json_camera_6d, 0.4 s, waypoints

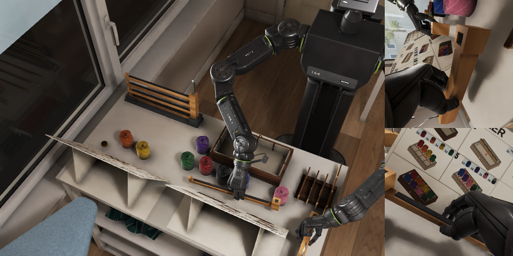R 190 255 1562, 16 75 64, -48 63 -61, 12, tips 12 27 104, 21 50 105, 5 53 104, -8 34 49, -18 33 44. L 393 392 1421, -28 93 22, 89 34 -30, 17, tips 13 -23 104, 20 -53 105, 5 -53 105, -8 -34 50, -18 -33 45. Base. Camera 1463, -4 -61 -79
{"right": {"position": [0.190, 0.255, 1.562], "rotation": [0.863, 0.208, -0.461, -0.479, 0.627, -0.614], "gripper": 0.012, "thumb": [0.012, 0.027, 0.104], "index": [0.021, 0.050, 0.105], "middle": [0.005, 0.053, 0.104], "ring": [-0.008, 0.034, 0.049], "little": [-0.018, 0.033, 0.044]}, "left": {"position": [0.393, 0.392, 1.421], "rotation": [0.359, -0.107, 0.927, 0.889, 0.341, -0.305], "gripper": 0.017, "thumb": [0.013, -0.023, 0.104], "index": [0.020, -0.053, 0.105], "middle": [0.005, -0.053, 0.105], "ring": [-0.008, -0.034, 0.050], "little": [-0.018, -0.033, 0.045]}, "base": [0.000, 0.000, 0.000]}

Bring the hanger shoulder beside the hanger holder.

{"right": {"position": [0.147, 0.181, 1.501], "rotation": [0.866, 0.206, -0.455, -0.468, 0.654, -0.595], "gripper": 0.000, "thumb": [0.016, 0.044, 0.099], "index": [0.019, 0.041, 0.102], "middle": [0.005, 0.047, 0.102], "ring": [-0.009, 0.035, 0.047], "little": [-0.018, 0.034, 0.043]}, "left": {"position": [0.414, 0.283, 1.408], "rotation": [0.414, -0.024, 0.910, 0.825, 0.432, -0.365], "gripper": 0.002, "thumb": [0.014, -0.040, 0.099], "index": [0.019, -0.044, 0.102], "middle": [0.004, -0.044, 0.102], "ring": [-0.008, -0.034, 0.049], "little": [-0.018, -0.033, 0.044]}, "base": [0.000, 0.000, 0.000]}
